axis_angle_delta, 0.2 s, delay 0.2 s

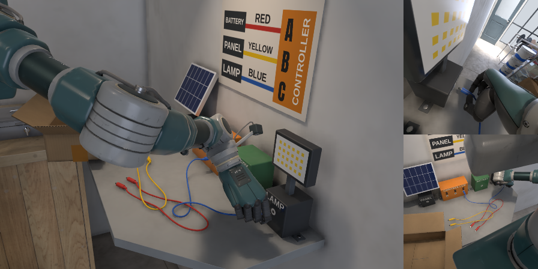R 517 -422 952, 25 -8 -97, -11 -99 5, 1, tips 19 34 106, 19 55 108, 6 45 63, -10 43 55, -22 42 50. Base. Camera 87 -869 1410, 48 79 -38, 86 -51 3

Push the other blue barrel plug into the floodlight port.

position: 0.2 0.0 0.0; rotation: -0.87 0.49 0.09 2.8; gripper: 0.0; thumb: 0.2 1.0 -0.5; index: 0.2 -1.0 -0.7; middle: 0.0 0.0 0.0; ring: 0.0 0.0 0.0; little: 0.0 0.0 0.0
base: 0.0 0.0 0.0
